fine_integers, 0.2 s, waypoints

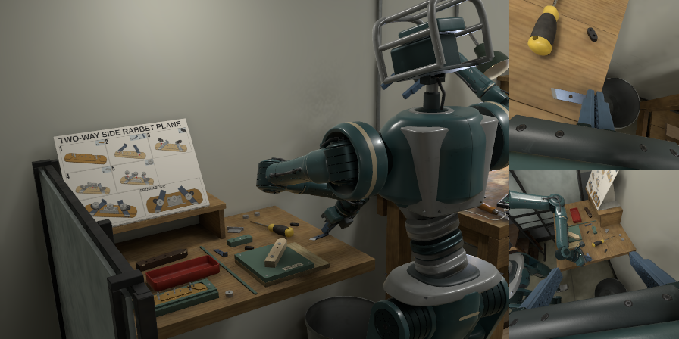R 466 -248 456, 14 80 -58, 99 -7 14, 110. L 471 18 20, 64 13 -75, 20 -98 0, 3. Base. Camera -957 913 714, 88 -40 -27, -42 -90 -5
46567,-24850,45550,-16900,-17043,-10169,11000,47092,1847,2015,-28653,-2919,-10724,269,0,0,0

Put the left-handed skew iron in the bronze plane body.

46582,-24848,45482,-16901,-17043,-10170,11000,47092,1847,5015,-28689,-2822,-10719,0,-47,-14,1
